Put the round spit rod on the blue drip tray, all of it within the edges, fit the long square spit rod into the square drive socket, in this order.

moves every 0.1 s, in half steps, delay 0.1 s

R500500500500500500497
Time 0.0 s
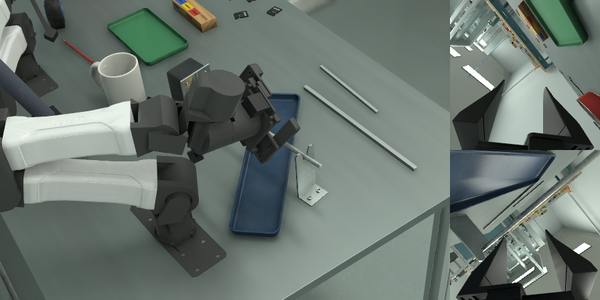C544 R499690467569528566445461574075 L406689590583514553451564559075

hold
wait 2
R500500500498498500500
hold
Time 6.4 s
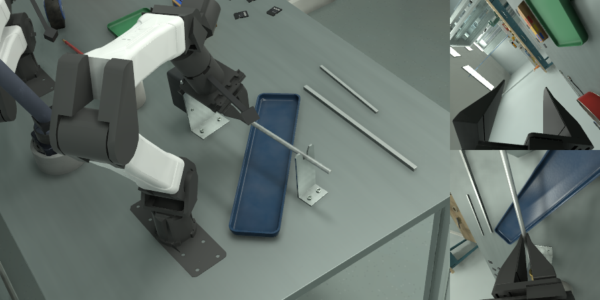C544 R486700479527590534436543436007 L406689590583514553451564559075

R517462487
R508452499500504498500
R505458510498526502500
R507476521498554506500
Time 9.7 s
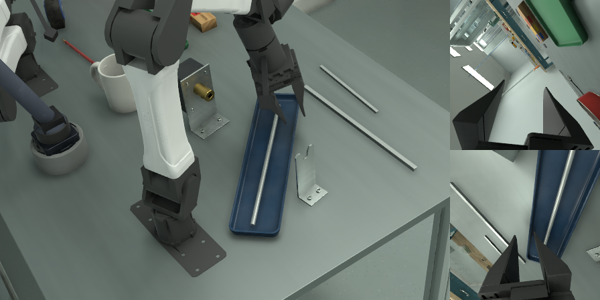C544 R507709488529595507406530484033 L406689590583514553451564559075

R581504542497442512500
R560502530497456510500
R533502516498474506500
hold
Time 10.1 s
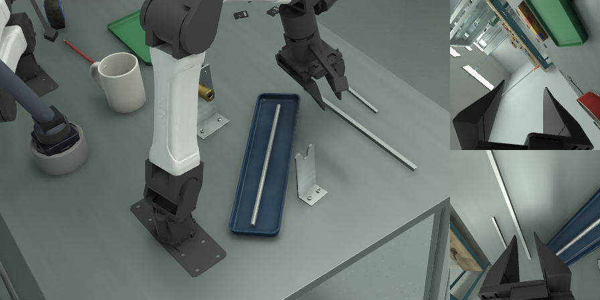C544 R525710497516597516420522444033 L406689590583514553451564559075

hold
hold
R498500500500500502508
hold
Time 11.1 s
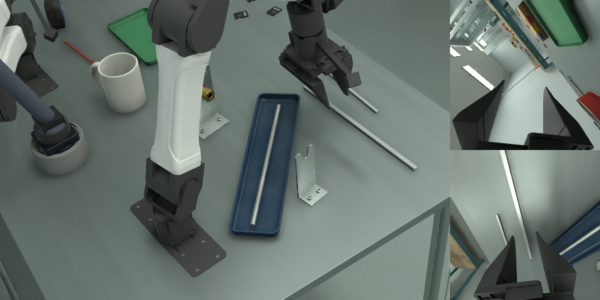C544 R527710498514598516422521441037 L406689590583514553451564559075

R511550519483498521500
R507546515485498517496
R501540508491498511500
R500534504
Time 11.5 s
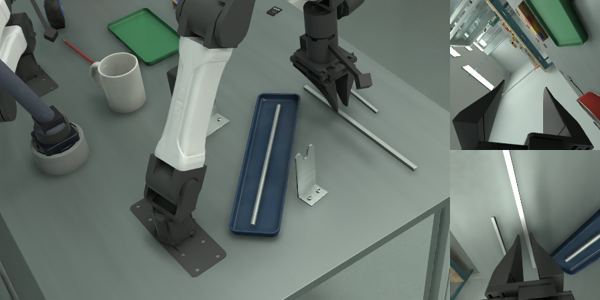C544 R529719502503600507421507439020 L406689590583514553451564559075

R498522504
hold
R500506500500500502480
hold
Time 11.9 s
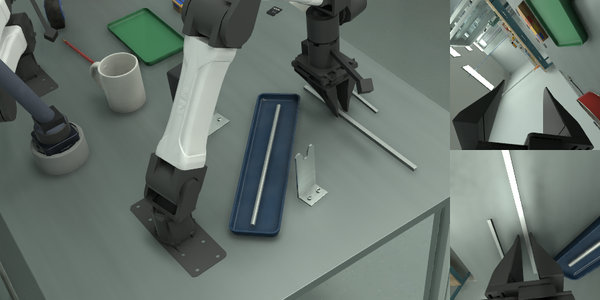C544 R529722502502600506421505439020 L406689590583514553451564559075

hold
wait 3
R498480502504498496500
R494456500509498491500
R481428491515498483500
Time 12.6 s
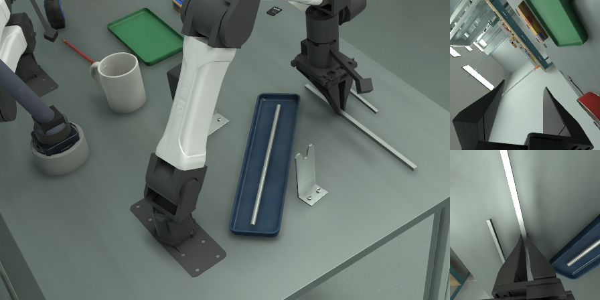C544 R529720501503600506421506439007 L406689590583514553451564559075

R465414482517496479500
R452410471520494475500
R444414462520492473500
R435422453518490473500
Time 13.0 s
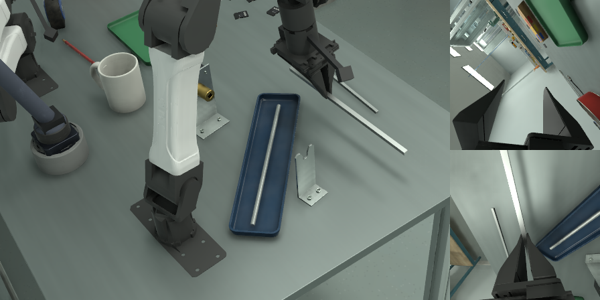C544 R521704498515597519425523438007 L406689590583514553451564559075

R429432451518490475500
R423444447516490475500
R420454442514490477500
R420472436511494483500
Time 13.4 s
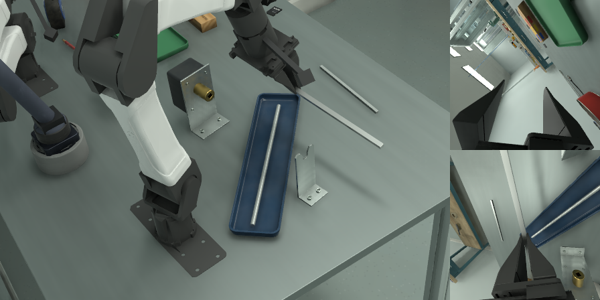C544 R506692488526592530434540437007 L406689590583514553451564559075

R424490435507496488500
R440508446
R456518463500498494500
R475524482498498494500
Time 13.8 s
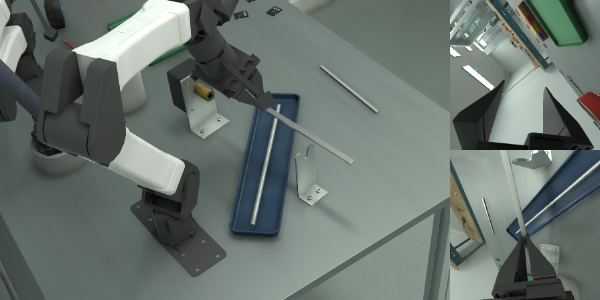C544 R492691477529589535438545436007 L406689590583514553451564559075

R488528493498498494500
R498518502498498494500
R504506502
hold
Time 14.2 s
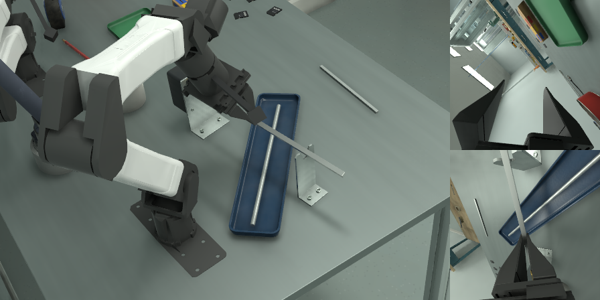C544 R488696476529589534439545435007 L406689590583514553451564559075

hold
R499498508
R493502512502502496500
R493504512
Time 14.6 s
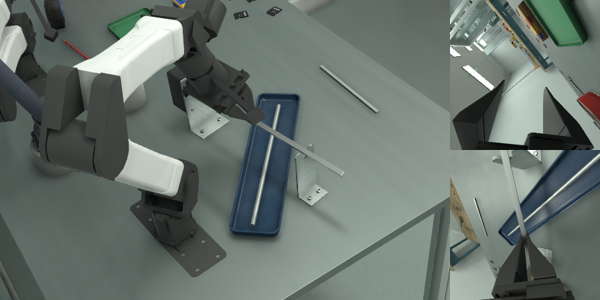C544 R487697476529589534439545434007 L406689590583514553451564559075

R497502510500502496500
hold
hold
hold
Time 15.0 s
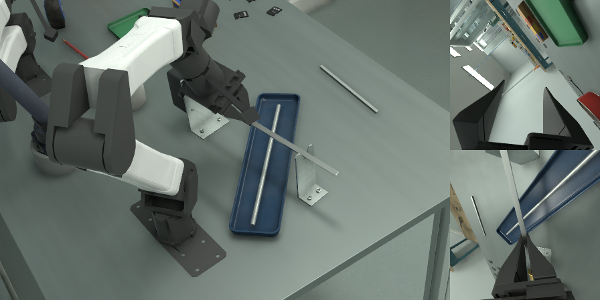C544 R486698477529590533439544435007 L406689590583514553451564559075

R504494506502502494500
R501494510
R499494512
R499494510
R501496510500502498500
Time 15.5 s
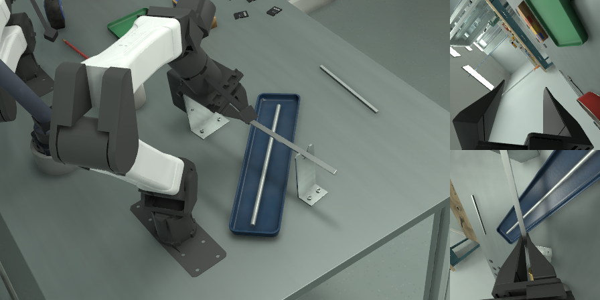C544 R485698479530589534439545435007 L406689590583514553451564559075

hold
R503498510504500496500
R501498508506500494500
R501498510504502496500
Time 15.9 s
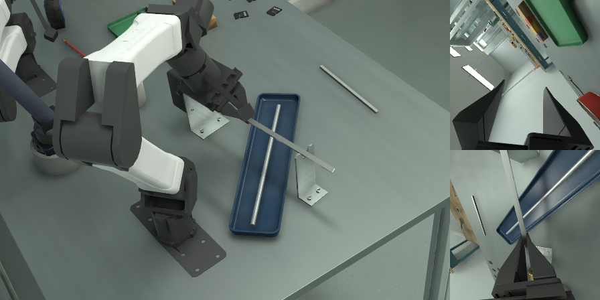C544 R485698479531590532439545435007 L406689590583514553451564559075

R501498512500502500500
R499498516502500502500
R497496516506498500500
R495496516508498501500
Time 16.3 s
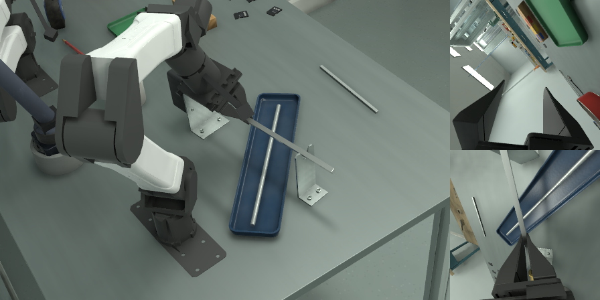C544 R485699479532590531438544435007 L406689590583514553451564559075

hold
hold
R495498516512498499500
R495496516514496499500
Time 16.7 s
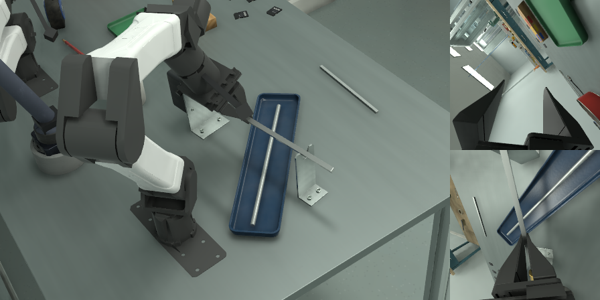C544 R485698479532589531438545435007 L406689590583514553451564559075

R495498516508496505500
R495498518501496512500
R493498518
R491496517508496505500
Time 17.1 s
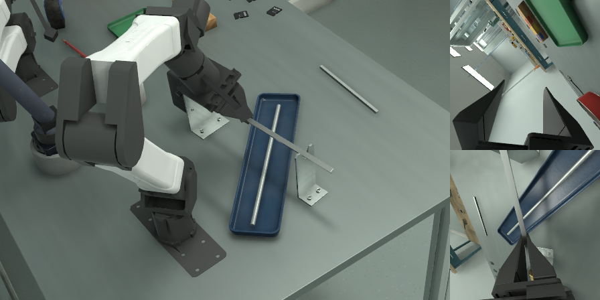C544 R485699479532589532438545436007 L406689590583514553451564559075

R491496517512496501500
hold
hold
R499498512506498502500
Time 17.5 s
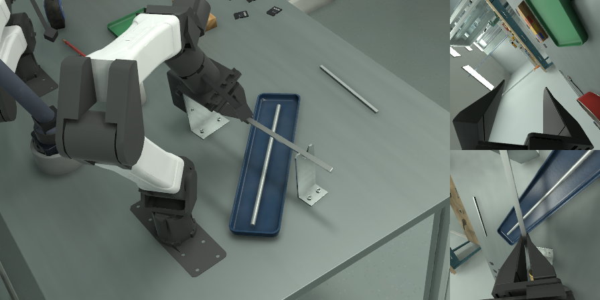C544 R484698479532589532438545436007 L406689590583514553451564559075

R506496506504498500500
R506494506502498502500
hold
R499494508506496500500
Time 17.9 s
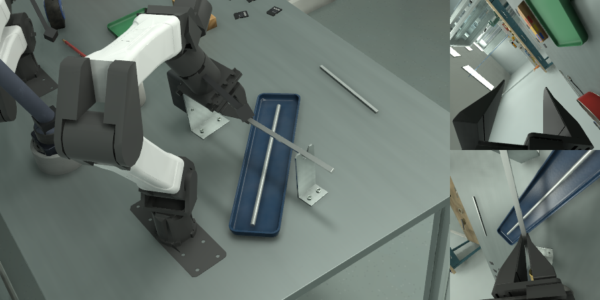C544 R485698479532589532438545436007 L406689590583514553451564559075

R497494508508496497500
R497494510506496500500
R499494510504496504500
R497496514
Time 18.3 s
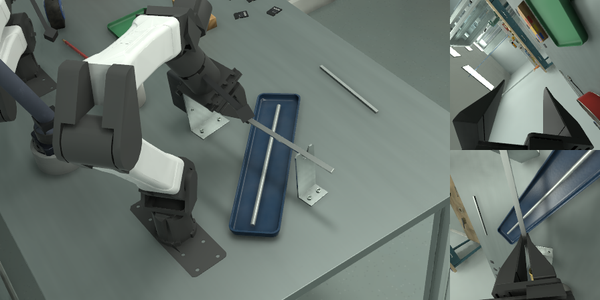C544 R485698479531589533438546436007 L406689590583514553451564559075

R495498516506496500500
R495498516
hold
hold
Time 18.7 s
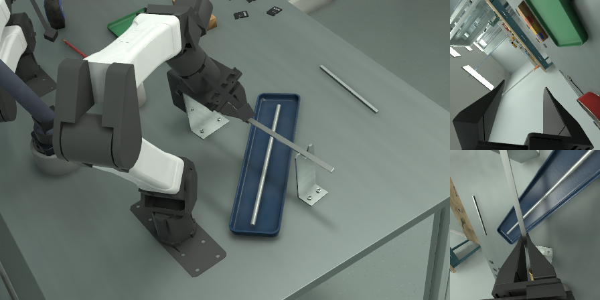C544 R485698479531589533438545435007 L406689590583514553451564559075

R499498510
R503496508506498500500
R503496508502498500500
R503498510
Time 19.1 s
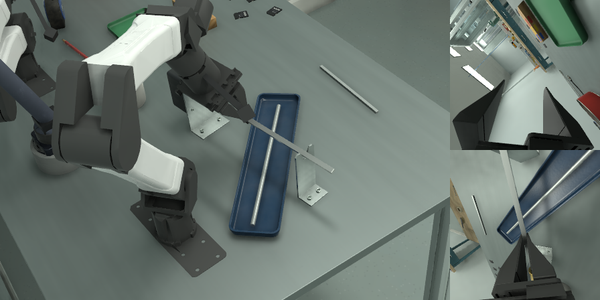C544 R485698479531589533438545436007 L406689590583514553451564559075

R501498510504500496500
R501500510506498494500
R503500510502500496500
R505498510500502500500
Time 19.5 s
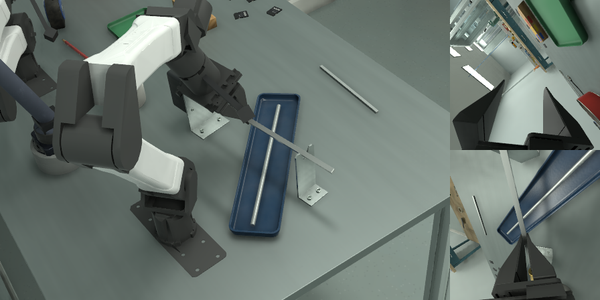C544 R485698479531589533439546436007 L406689590583514553451564559075

R503498510502502498500
R503498508504500494500
R503498508502500496500
R503500510500502500500
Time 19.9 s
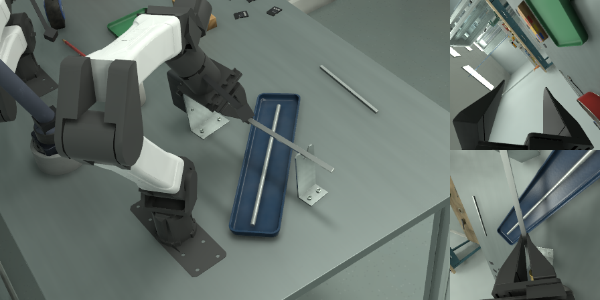C544 R485699479532589532439546436007 L406689590583514553451564559075

R499498512502500500500
R495498514506498498500
hold
hold
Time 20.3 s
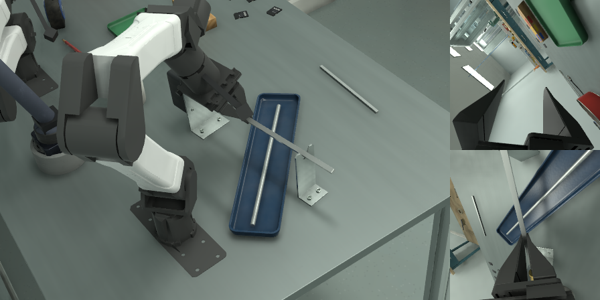C544 R484699480532589532438545436007 L406689590583514553451564559075

hold
R499500512506498500500
R495504514506498502500
R491504519506498502500
R486502523
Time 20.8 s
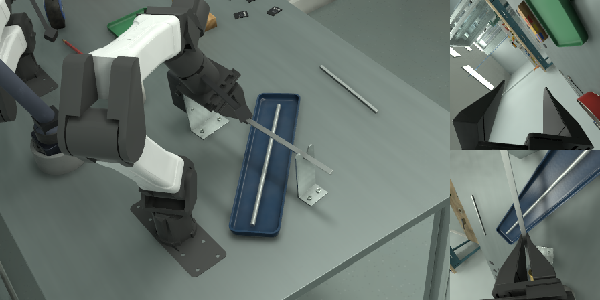C544 R484699481532589532438545436007 L406689590583514553451564559075

R480502529
R476502532508496505500
R476500532
R476496528508494507500
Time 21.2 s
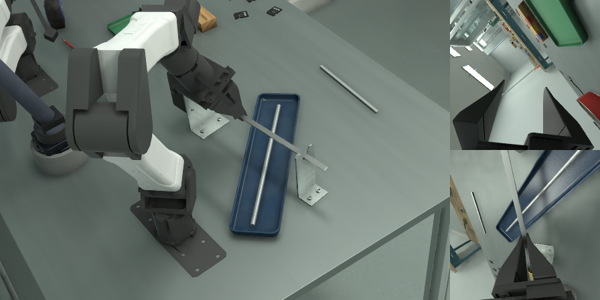C544 R481700483533589532438546436007 L406689590583514553451564559075

R476494526507494509500
R478492525509494509500
R483492519
hold
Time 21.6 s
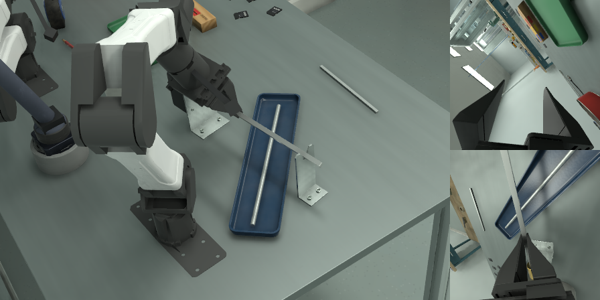C544 R479699485532589533438546436007 L406689590583514553451564559075

R485494517507494509500
hold
hold
R485494517507494509515
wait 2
